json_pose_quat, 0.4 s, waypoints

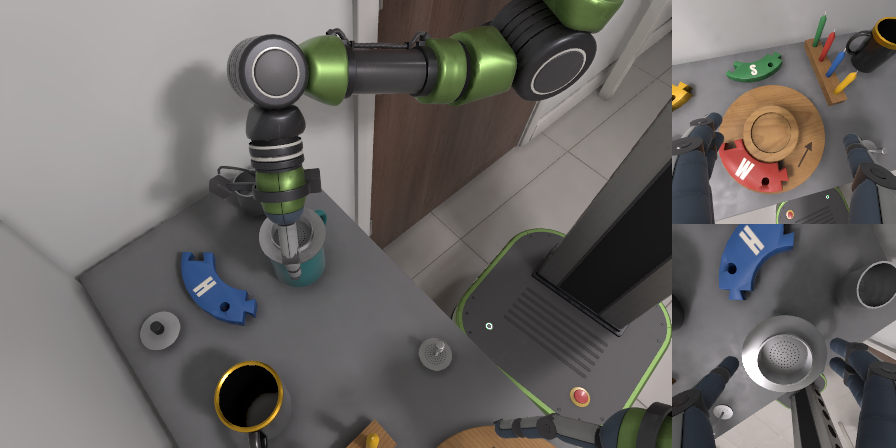R 522 -397 107, 0 -2 -100, -66 -75 2, 100, tips 0 -59 145, 12 58 147, -12 58 147. L 580 22 157, 52 -21 -83, -43 -90 -4, 126, tips 0 75 145, 12 -74 147, -12 -74 147. Camera 704 -110 690, -34 -37 -86, -69 73 -4
{"right": {"position": [0.522, -0.397, 0.107], "rotation": [0.011, 0.936, -0.351, 0.003], "gripper": 0.100, "thumb": [0.000, -0.059, 0.145], "index": [0.012, 0.058, 0.147], "middle": [-0.012, 0.058, 0.147]}, "left": {"position": [0.580, 0.022, 0.157], "rotation": [0.045, 0.931, -0.214, 0.291], "gripper": 0.126, "thumb": [0.000, 0.075, 0.145], "index": [0.012, -0.074, 0.147], "middle": [-0.012, -0.074, 0.147]}}

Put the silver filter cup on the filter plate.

{"right": {"position": [0.516, -0.424, 0.151], "rotation": [0.035, 0.924, -0.378, 0.053], "index": [0.012, 0.057, 0.147]}, "left": {"rotation": [0.045, 0.931, -0.214, 0.292]}}
